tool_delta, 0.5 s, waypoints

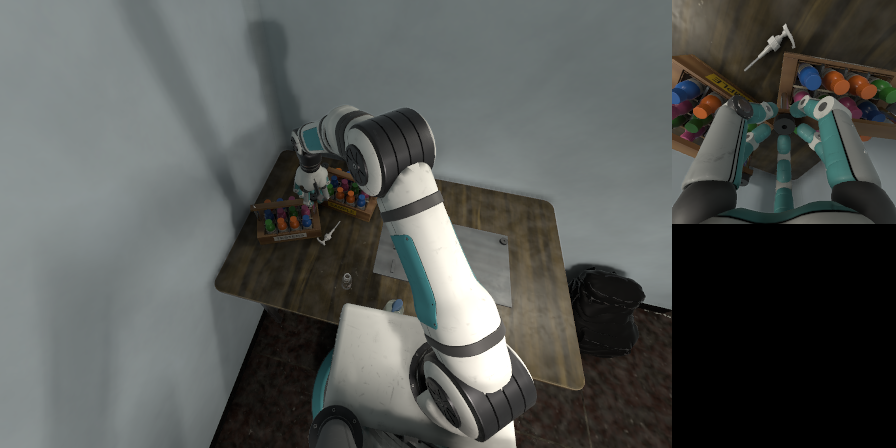R -75 759 571, 0 100 0, -81 0 59, 35, tips 0 -25 147, 25 -8 147, 15 21 146, -15 20 147, -25 -8 146. Base. Camera 923, 0 86 52, 100 0 0

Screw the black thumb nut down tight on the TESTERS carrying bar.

R500500500500500378501i500500500m500501500r500500500l500500501 B500499500
